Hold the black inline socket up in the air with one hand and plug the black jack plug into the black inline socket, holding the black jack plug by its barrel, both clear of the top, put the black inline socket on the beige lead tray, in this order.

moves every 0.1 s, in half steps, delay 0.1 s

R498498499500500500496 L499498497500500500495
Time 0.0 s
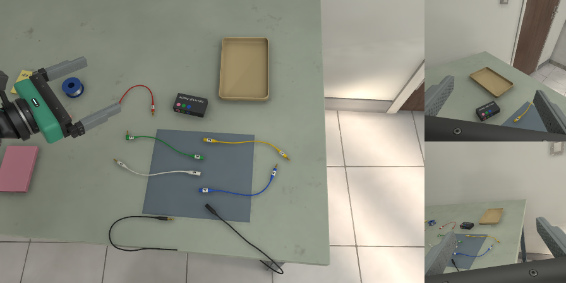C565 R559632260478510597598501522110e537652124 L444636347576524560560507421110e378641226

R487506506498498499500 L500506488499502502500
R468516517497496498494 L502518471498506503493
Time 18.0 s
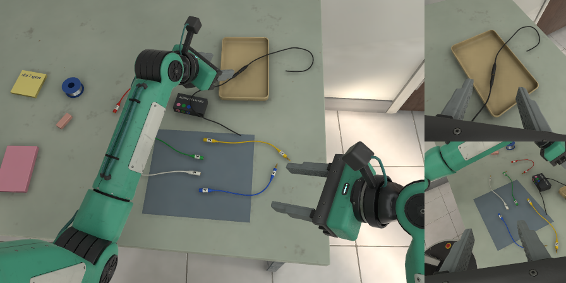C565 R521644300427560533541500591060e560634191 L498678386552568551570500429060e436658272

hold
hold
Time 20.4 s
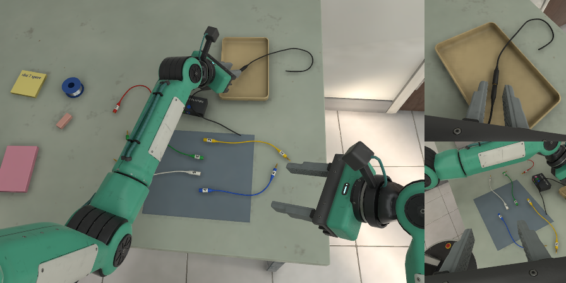C565 R521644300427560533541500591060e560634191 L507695395554568550568501427022e442656280

L503520499e500496512
L499510497
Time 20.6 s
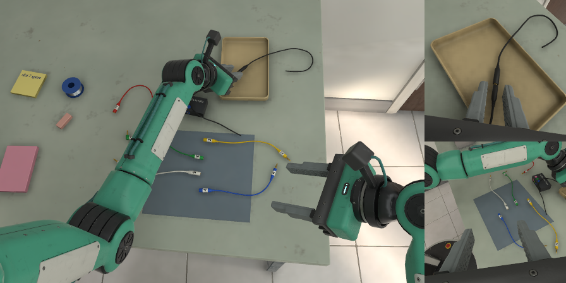C565 R521644300427560533541500591060e560634191 L508700396554568550568500426022e443655281

hold
hold
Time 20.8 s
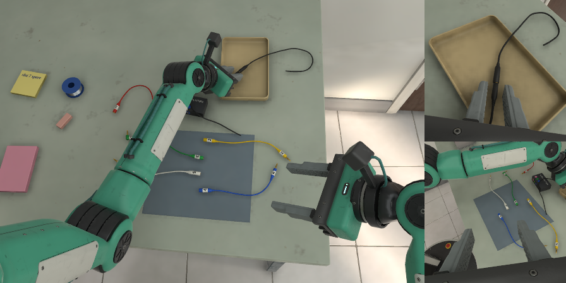C565 R521644300427560533541500591060e560634191 L508701396554568550568501427022e442655282

L499496497500500500496
hold
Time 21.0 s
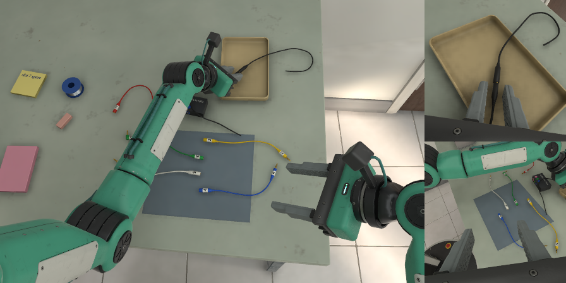C565 R521644300427560533541500591060e560634191 L508701396554568550568501427019e442655282

L499496497500500500482
hold
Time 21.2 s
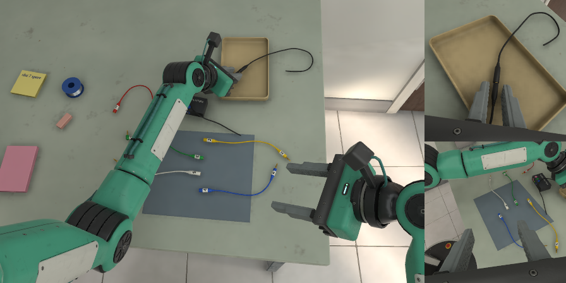C565 R521644300427560533541500591060e560634191 L508701396554568550568501427009e442655282

hold
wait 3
L498496499501492498500
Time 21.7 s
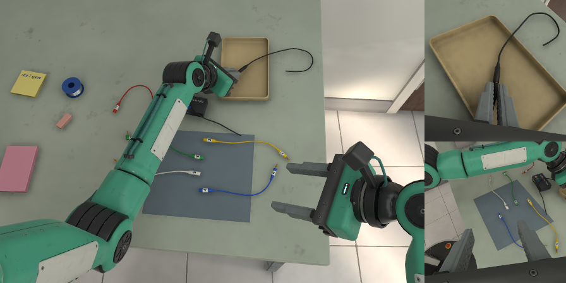C565 R521644300427560533541500591060e560634191 L508701396554568550568501427006e442655282

L499494497502482497500
L502494494504474498500
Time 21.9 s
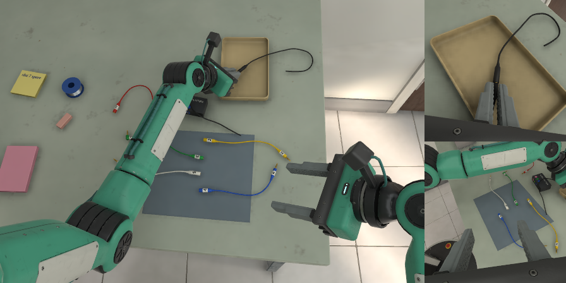C565 R521644300427560533541500591060e560634191 L508701396553567551570500428006e443655281

L501494491504470498500e564502456
L500496488503470499500e584494452
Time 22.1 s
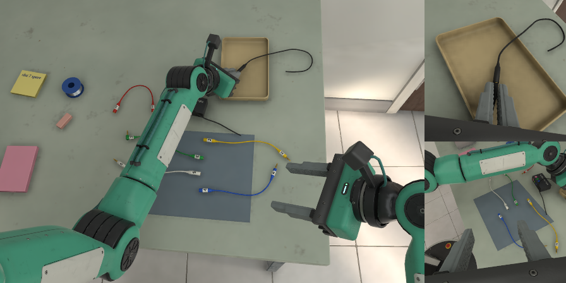C565 R521644300427560533541500591060e560634191 L508700396549566557576500435006e447656277

L503498488503470499500e595486452
L503500488503470499500e595480456
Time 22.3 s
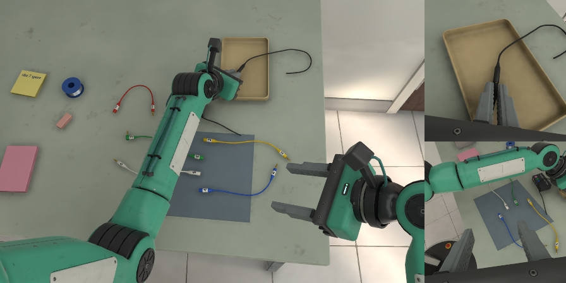C565 R521644300427560533541500591060e560634191 L508700395543565562583500444006e455656272

R499498497 L501504487503474499500e588476464
L499506490503480499500e569476478
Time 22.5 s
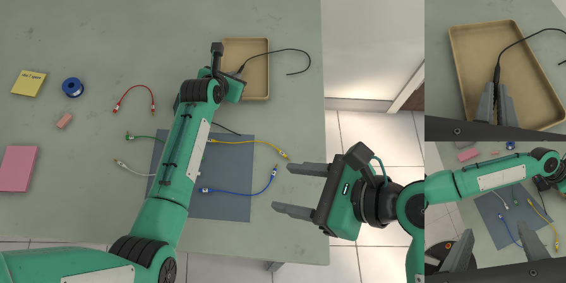C565 R521644300427560533541500591060e560634191 L508700394536565567588500453006e465654267

L500506493500486500500e548480488
L500502496500494500500
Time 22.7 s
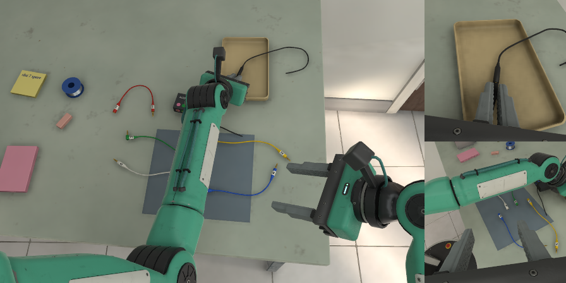C565 R522644300427560533541500591060e560634191 L508701393531564570592500460006e472652264

hold
L499498497
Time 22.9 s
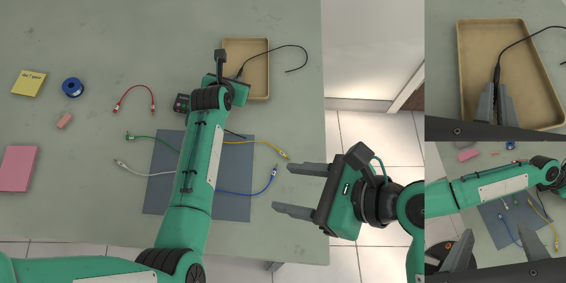C565 R522644300427560533541500591060e560634191 L509702393529564571593500462006e475651263

hold
L499498497500500500520
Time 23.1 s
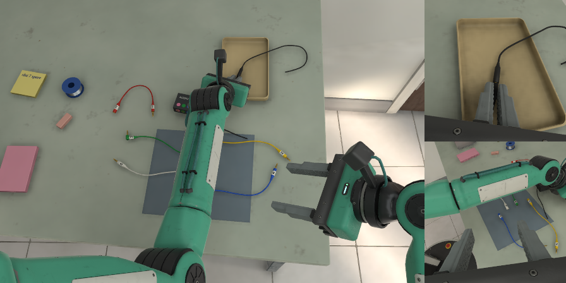C565 R521644300427560533541500591060e560634191 L509702393529564571593500462006e475651263

hold
hold
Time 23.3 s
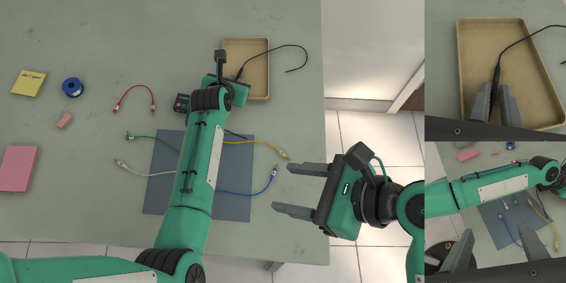C565 R521644300427560533541500591060e560634191 L509702393529564571593500462025e475651263

hold
L499496497
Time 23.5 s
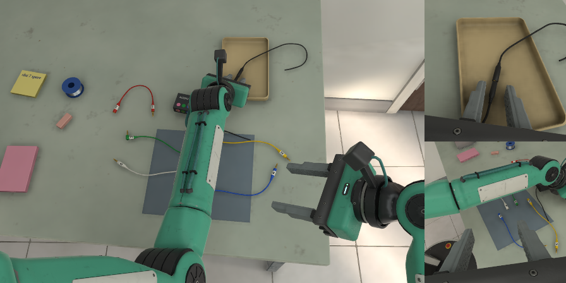C565 R521644300427560533541500591060e560634191 L509702393529564571593500462026e475651263

Le492502505
Le480508506
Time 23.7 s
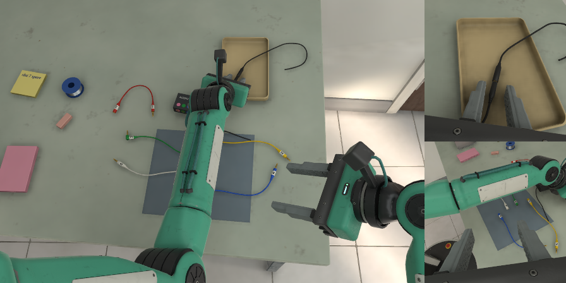C565 R521644300427560533541500591060e560634191 L509702393529564571593499462026e475651263

L498496499500500500507e471512508
L496480495e492504497
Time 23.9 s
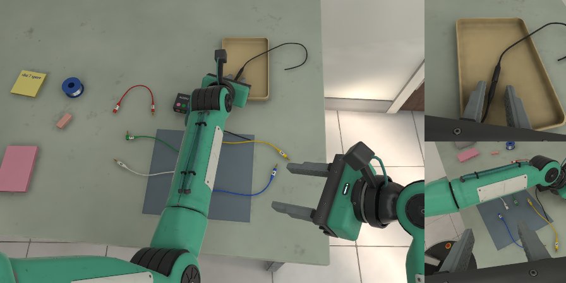C565 R521644300427560533541500591060e560634191 L509702393529564571593500463028e473651263

L496458488500500500510e519494486
L499438480500506500500e506500480
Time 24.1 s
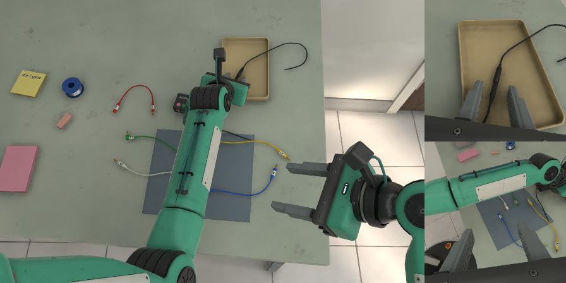C565 R521644300427560533541500591060e560634191 L508699392529564571593499463043e471652263

L495426475502514501511e481510481
L490426467501518498500e471512482
